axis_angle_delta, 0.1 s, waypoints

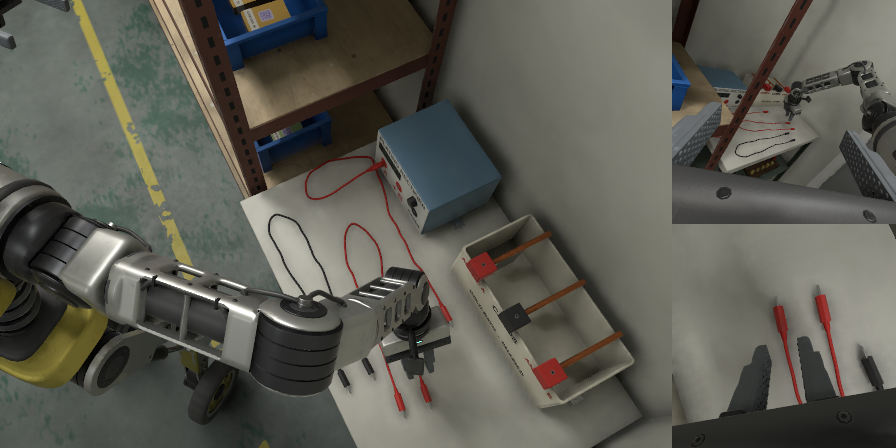R 179 -660 61, -30 -37 -88, -69 72 -7, 26. L 330 85 395, 8 -99 -7, -94 -9 32, 110. Base. Camera 5 -599 1027, 34 18 -92, 45 -89 -1

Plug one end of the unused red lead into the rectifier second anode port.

right position: -0.4 -0.6 -0.4; rotation: -0.30 -0.18 0.94 0.2
left position: 0.0 0.0 0.0
base: 0.0 0.0 0.0
